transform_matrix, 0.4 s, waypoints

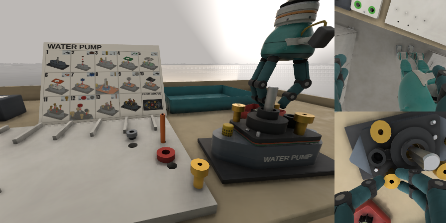R 344 -398 111, -1 0 -100, 52 85 0, 16, tips 0 -17 144, 12 16 146, -12 18 147. L 344 275 398, 0 0 -100, 0 -100 0, 126, tips 0 75 145, 12 -74 147, -12 -74 147. Base. Head -29 18. Camera 190 -45 189, 83 -45 -31, -48 -88 0
right matrix: -0.854 0.521 -0.007 0.344 0.521 0.854 -0.002 -0.398 0.005 -0.005 -1.000 0.111; gripper: 0.016; thumb: 0.000 -0.017 0.144; index: 0.012 0.016 0.146; middle: -0.012 0.018 0.147
left matrix: 1.000 0.002 -0.001 0.344 0.002 -1.000 -0.001 0.275 -0.001 0.001 -1.000 0.398; gripper: 0.126; thumb: 0.000 0.075 0.145; index: 0.012 -0.074 0.147; middle: -0.012 -0.074 0.147
base: 0.000 0.000 0.000
head: -0.499 0.319

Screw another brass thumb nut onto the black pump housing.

right matrix: -0.278 0.961 -0.012 0.342 0.961 0.278 -0.003 -0.397 0.000 -0.012 -1.000 0.112; gripper: 0.001; thumb: 0.000 -0.002 0.138; index: 0.012 0.006 0.143; middle: -0.012 0.004 0.142
left matrix: 1.000 0.002 0.000 0.344 0.002 -1.000 -0.001 0.275 0.000 0.001 -1.000 0.398
head: -0.496 0.317
